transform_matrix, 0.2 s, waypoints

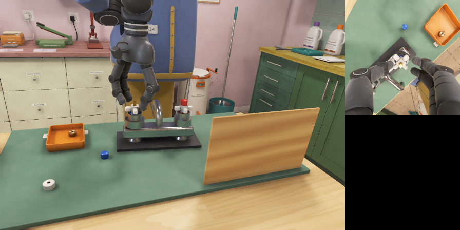R 697 -193 151, -2 -3 -100, -75 -66 3, 44, tips 0 -34 177, 15 32 178, -15 33 178. Base. Camera 1365 -271 410, -88 26 -41, 25 97 6
matrix: 0.665 -0.746 -0.022 0.697 -0.747 -0.665 -0.025 -0.193 0.004 0.033 -0.999 0.151; gripper: 0.044; thumb: 0.000 -0.034 0.177; index: 0.015 0.032 0.178; middle: -0.015 0.033 0.178
base: 0.000 0.000 0.000

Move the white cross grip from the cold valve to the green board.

matrix: 0.665 -0.746 -0.021 0.697 -0.746 -0.665 -0.025 -0.193 0.004 0.033 -0.999 0.138; index: 0.015 0.033 0.178; middle: -0.015 0.032 0.178
